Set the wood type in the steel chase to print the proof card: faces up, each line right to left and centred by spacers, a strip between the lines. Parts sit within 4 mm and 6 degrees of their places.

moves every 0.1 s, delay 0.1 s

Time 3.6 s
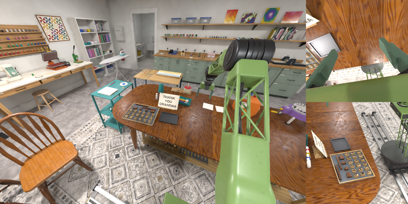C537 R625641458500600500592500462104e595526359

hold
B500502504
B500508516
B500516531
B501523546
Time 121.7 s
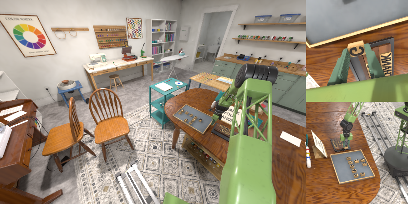C537 R660708428500600501573499568035e626552368

R530500459499499500500
R531500459500499500500
R531499459500499500500
R530501459
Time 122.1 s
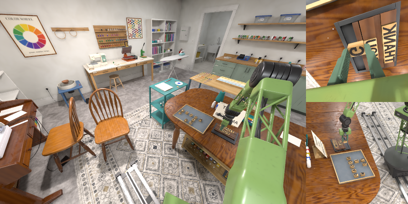C537 R673707410500600500572500570035e636548358

R529503460499499500500
R527505463
R524507468500499500500
R517511478
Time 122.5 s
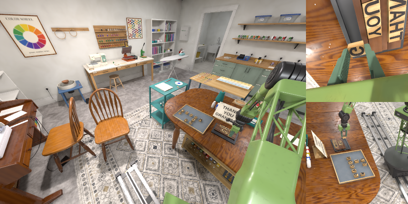C537 R686709392500600500571500571035e649546347

R510512486
R504509494
R501503498
hold
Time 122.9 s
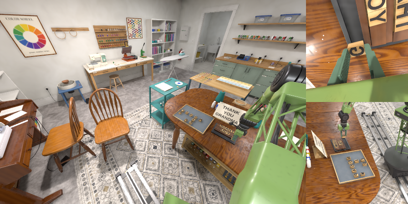C537 R688713389500600500571500571035e652548346

hold
R500506500500499500500
R501511500
R502511502
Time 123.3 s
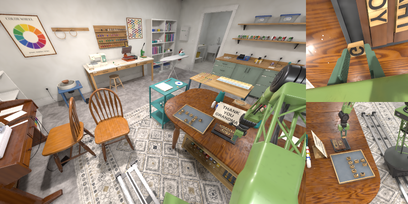C537 R688714389500600500570500572035e652548347

R503506503
R502506502
R502509500
R502507499
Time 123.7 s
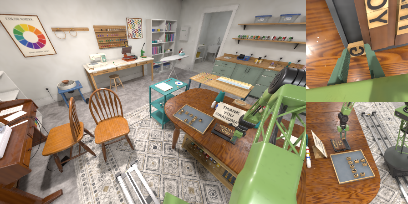C537 R689718389500600500570500572035e654552348

R502504499500500500510
R501502499500500500505
hold
hold
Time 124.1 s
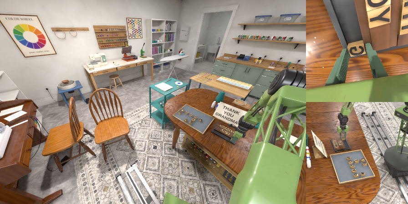C537 R690720389500600500570500572040e655554348

R500498500
R500493500
R499488501
R494486504500501500503
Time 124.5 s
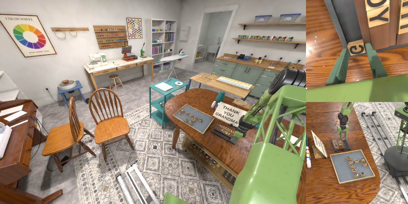C537 R690717389500600500570500572040e655553348

R486487509
R474489517
R463491525500501500500
R456494530
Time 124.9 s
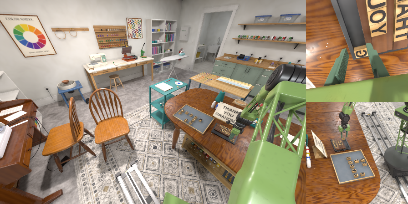C537 R682712394500600500571500571043e649548349

R454496532500501500500
R453498532500501500500
R452500533500502500500
R452501533
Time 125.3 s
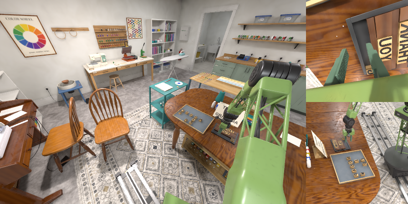C537 R662711408500600500572500569043e634547358

R453501532500501500500
R453500532
R452499533500501500500
R452500533
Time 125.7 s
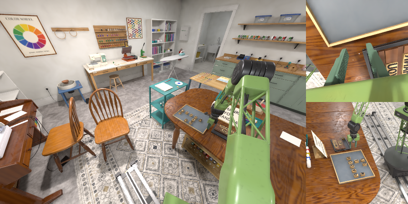C537 R642711422501600500573500568043e619548368

R452500532501501501500
R453500532501502501500
R453500533
R452501533500501500500
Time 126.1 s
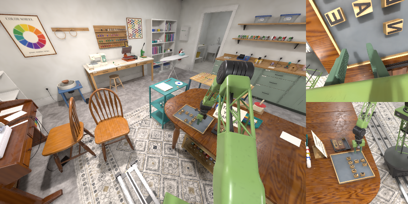C537 R621711436500600500575500567043e604550375

R453502532500501500500
R457504529500501500500
R464506525
R474507517501501500500
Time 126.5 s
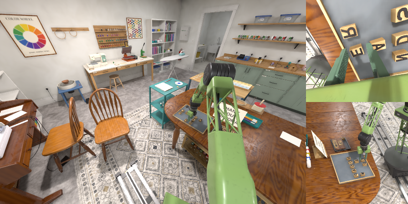C537 R602712449501600500576500565043e589555382

R484508511
R493506505
hold
hold
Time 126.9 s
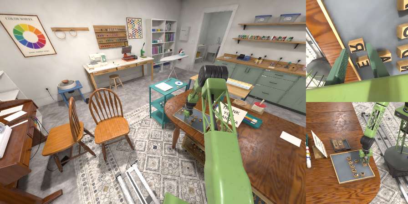C537 R596715453501600500576499565043e584558385

hold
R500506500
R500511500
R500512500
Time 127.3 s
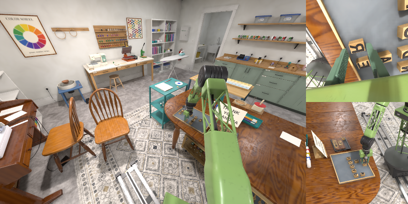C537 R596716453501600500576499565043e584559386

R500507500
R500503500
R500502500
R500501500500500500479
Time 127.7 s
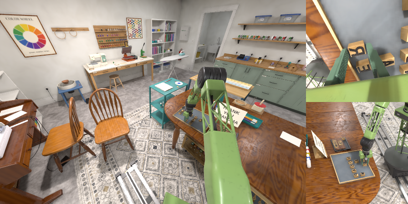C537 R596719453500600500576499565043e584561387

hold
hold
hold
R500499500
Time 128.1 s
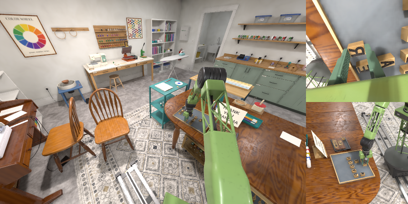C537 R596719453500600500576499565035e584562387

R500494500
R501488499
R506482496
R512479492
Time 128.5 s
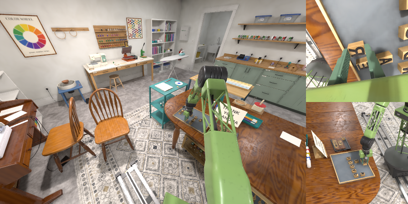C537 R597716453501600501576499565035e584560386

R524480484499499500500
R535484476
R542490472500499501500
R543493470500499500500
